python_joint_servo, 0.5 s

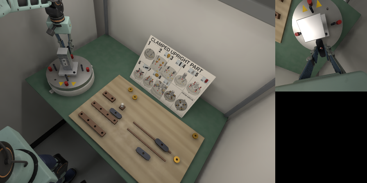R joints -54 52 -29 64 24 69 161, 523 393 173, 0 0 -100, -71 71 0, 26. Torso joints 441. Base. Camera 203 -291 821, 48 27 -83, 64 -76 12
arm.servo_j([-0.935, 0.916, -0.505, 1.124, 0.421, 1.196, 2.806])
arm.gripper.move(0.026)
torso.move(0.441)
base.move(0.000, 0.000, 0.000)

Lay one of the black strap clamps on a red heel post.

arm.servo_j([-0.935, 0.926, -0.498, 1.151, 0.428, 1.161, 2.796])
arm.gripper.move(0.001)
